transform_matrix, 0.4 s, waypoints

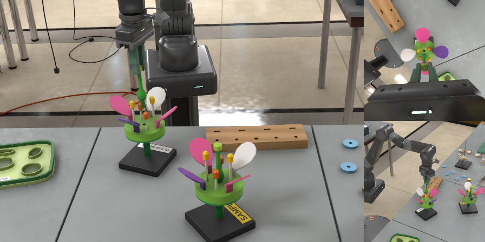R 651 -139 295, 0 0 -100, 87 -50 0, 17. Camera 1963 -106 878, -87 5 -50, 9 99 -6
matrix: 0.499 0.866 0.000 0.651 0.866 -0.499 -0.001 -0.139 -0.001 0.001 -1.000 0.295; gripper: 0.017

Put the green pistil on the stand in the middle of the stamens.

matrix: 0.500 0.866 0.007 0.651 0.866 -0.500 -0.008 -0.140 -0.004 0.010 -1.000 0.260; gripper: 0.015
